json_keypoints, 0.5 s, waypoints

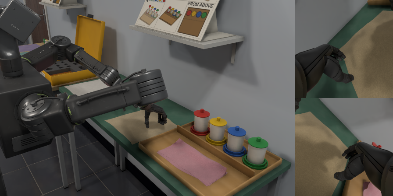R 548 -98 45, 0 0 -100, 100 0 0, 53, tips 12 7 104, 18 72 105, 3 72 105, -10 72 103, -23 75 92. L 551 97 44, 0 0 -100, -100 0 0, 53, tips 12 -7 104, 17 -72 105, 3 -72 105, -11 -72 103, -23 -74 92. Base. Camera -100 -950 645, 53 74 -41, 81 -59 0
{"right": {"points": [548.1, -97.3, 165.2, 511.5, -97.8, 45.3, 584.2, -97.5, 45.1], "thumb": [12.3, 6.8, 104.5], "index": [17.6, 72.1, 105.1], "middle": [3.2, 72.3, 105.3], "ring": [-10.3, 72.5, 102.6], "little": [-23.4, 74.6, 91.7]}, "left": {"points": [551.9, 96.9, 164.0, 515.1, 97.1, 44.1, 587.8, 96.8, 43.8], "thumb": [12.5, -6.5, 104.3], "index": [17.3, -71.8, 105.3], "middle": [3.3, -71.9, 105.3], "ring": [-10.6, -72.0, 102.5], "little": [-23.4, -74.4, 91.5]}, "base": [0.0, 0.0, 0.000]}

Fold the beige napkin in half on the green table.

{"right": {"points": [547.0, -97.6, 144.4, 510.2, -97.9, 24.5, 583.1, -97.7, 24.3], "thumb": [12.4, 6.9, 104.5], "index": [17.6, 72.2, 105.0], "middle": [3.2, 72.5, 105.4], "ring": [-10.2, 72.7, 102.5], "little": [-23.6, 74.1, 91.4]}, "left": {"points": [551.2, 96.3, 144.2, 514.3, 96.5, 24.4, 587.2, 96.1, 24.1], "index": [17.2, -72.0, 105.3], "middle": [3.3, -72.1, 105.3], "ring": [-10.5, -72.2, 102.5], "little": [-23.1, -73.5, 91.5]}, "base": [0.0, 0.2, 0.000]}
